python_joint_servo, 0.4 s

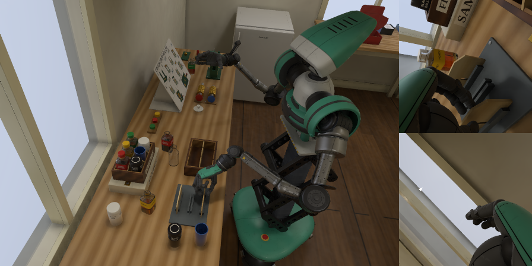R joints -1 25 31 128 -79 46 -147, 437 -260 385, 31 94 10, 89 -33 31, 96, tips 15 -12 123, 21 106 124, 4 106 125, -13 107 122, -28 104 102. L joints 32 51 -41 116 16 -79 23, 509 269 71, 12 46 -88, -97 25 0, 15, tips 15 -31 124, 24 -61 125, 6 -62 125, -10 -40 66, -22 -39 59. Torso joints 299. Base. Camera 662 1021 1061, -11 -75 -66, -99 11 5
right.servo_j([-0.025, 0.430, 0.538, 2.238, -1.373, 0.796, -2.571])
right.gripper.move(0.096)
right.move_thumb(0.015, -0.012, 0.123)
right.move_index(0.021, 0.106, 0.124)
right.move_middle(0.004, 0.106, 0.125)
right.move_ring(-0.013, 0.107, 0.122)
right.move_little(-0.028, 0.104, 0.102)
left.servo_j([0.555, 0.882, -0.710, 2.020, 0.272, -1.375, 0.395])
left.gripper.move(0.015)
left.move_thumb(0.015, -0.031, 0.124)
left.move_index(0.024, -0.061, 0.125)
left.move_middle(0.006, -0.062, 0.125)
left.move_ring(-0.010, -0.040, 0.066)
left.move_little(-0.022, -0.039, 0.059)
torso.move(0.299)
base.move(0.000, 0.000, 0.000)

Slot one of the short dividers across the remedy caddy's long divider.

left.servo_j([0.545, 0.877, -0.714, 2.005, 0.267, -1.356, 0.399])
left.gripper.move(0.014)
left.move_thumb(0.015, -0.033, 0.124)
left.move_index(0.024, -0.060, 0.124)
left.move_middle(0.006, -0.060, 0.125)
left.move_little(-0.021, -0.039, 0.059)
